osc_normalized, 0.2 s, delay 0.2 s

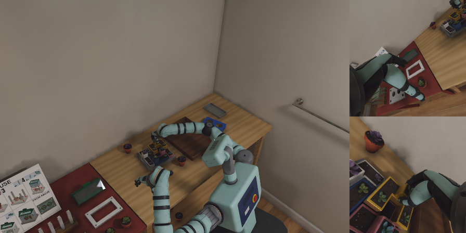R 727 -134 82, -1 -4 -100, 94 -35 0, 27, tips 12 20 104, 18 59 105, 3 59 106. L 413 340 314, 0 0 -100, -100 0 0, 81, tips 13 10 103, 18 -89 104, 3 -90 105. Base. Camera -187 1010 1500, 43 -64 -63, -82 -57 3

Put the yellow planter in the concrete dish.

[-0.001, -0.001, -0.063, 0.000, 0.000, 0.000, 0.70, 0.000, 0.000, 0.000, 0.000, 0.000, 0.000, 0.000, 0.000, 0.000, 0.000, 0.000, 0.000, 0.000, 0.000, 0.000, -1.00, 0.000, 0.000, 0.000, 0.000, 0.000, 0.000, 0.000, 0.000, 0.000, 0.000, 0.000, 0.000]
